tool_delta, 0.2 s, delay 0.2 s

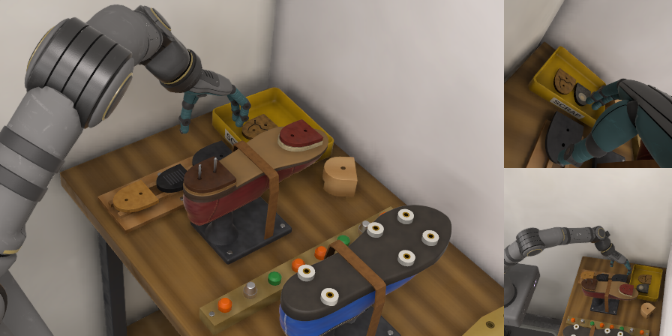R -10 828 1004, 1 100 1, 94 -1 35, 73, tips 13 -3 105, 17 82 105, 4 82 105. Base. Camera 914, 4 68 74, 100 -6 0

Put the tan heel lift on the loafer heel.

R452401508501499518500t500500500i500499500m500500500 B500500500
